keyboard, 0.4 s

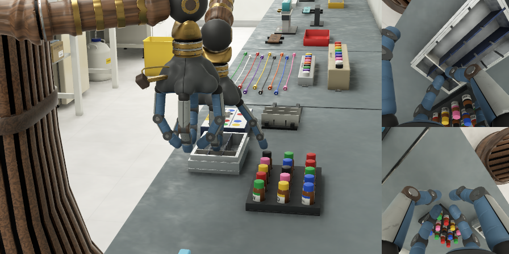R -12 432 1241, 0 100 0, 14 0 99, 29, tips 0 -24 179, 24 0 179, 0 24 178, -24 0 178. L 59 556 1574, 0 100 -3, 20 3 98, 9, tips 0 12 178, 117 0 176, 0 -16 179, -120 0 175. Camera 625, -1 31 95, 100 2 0

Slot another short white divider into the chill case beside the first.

R> x1 L> d38 r28 w65 z2 thumb 0 3 0 index 20 0 -13 middle 0 1 -1 ring -20 0 -14
